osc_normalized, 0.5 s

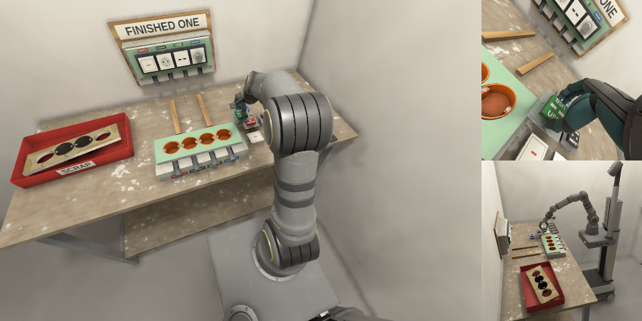R 561 -69 132, 1 0 -100, 100 -1 1, 38, tips 13 13 105, 20 63 105, 5 63 105. Base. Camera 7 134 642, 54 -19 -82, -34 -94 0

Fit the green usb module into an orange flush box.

[-0.116, 0.700, -0.011, 0.000, 0.009, 0.011, 0.44, 0.000, 0.000, 0.000, 0.000, 0.000, 0.000, 0.000, 0.000, 0.000, 0.000, 0.000, 0.000]
